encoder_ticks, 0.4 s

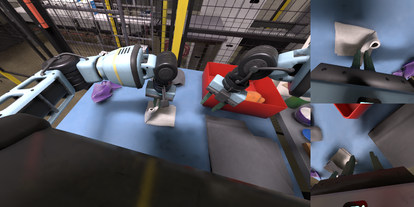R joints 138 37 -117 108 -72 63 -93, 484 -141 139, 0 18 -98, -41 -90 -16, 43. L joints 107 22 -84 103 82 -101 -95, 457 78 101, -2 11 -99, -9 99 12, 11. Torso joints 406. Base. Head 14 54. Camera 184 18 501, 56 14 -81, 25 -97 0
3624,2469,716,3271,1229,2768,988,43,3263,2303,1097,3223,2976,896,969,11,406,0,0,2048,2212,2668

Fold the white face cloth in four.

3624,2469,716,3271,1230,2768,988,44,3287,2209,1027,3138,2980,913,990,5,406,0,0,2048,2212,2668
